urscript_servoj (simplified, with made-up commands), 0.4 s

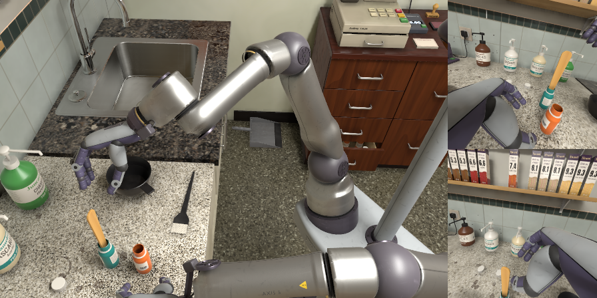R joints -8 11 94 -60 35 90, 613 -332 264, 44 26 -86, 70 -70 14, 40, tips 16 23 137, 25 79 138, 6 80 137, -14 80 134. L joints -29 53 63 26 30 4, 615 -167 83, -21 -68 -71, -96 29 1, 60, tips 16 -13 137, 26 -90 138, 6 -90 138, -15 -90 134. Camera 666 217 877, -39 -57 -72, -83 56 0
right: servoj([-0.1321, 0.2004, 1.6390, -1.0532, 0.6155, 1.5675])
right: rq_move(159)
right: set_thumb([0.016, 0.023, 0.137])
right: set_index([0.025, 0.079, 0.138])
right: set_middle([0.006, 0.080, 0.137])
right: set_ring([-0.014, 0.080, 0.134])
left: servoj([-0.5027, 0.9216, 1.0971, 0.4540, 0.5238, 0.0778])
left: rq_move(109)
left: set_thumb([0.016, -0.013, 0.137])
left: set_index([0.026, -0.090, 0.138])
left: set_middle([0.006, -0.090, 0.138])
left: set_ring([-0.015, -0.090, 0.134])

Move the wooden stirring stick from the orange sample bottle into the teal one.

right: servoj([-0.1474, 0.1833, 1.6021, -0.9948, 0.6592, 1.4983])
right: rq_move(158)
right: set_index([0.025, 0.080, 0.138])
right: set_middle([0.005, 0.080, 0.137])
left: servoj([-0.5030, 0.9213, 1.0978, 0.4532, 0.5228, 0.0784])
left: set_thumb([0.017, -0.013, 0.137])
left: set_middle([0.005, -0.090, 0.138])
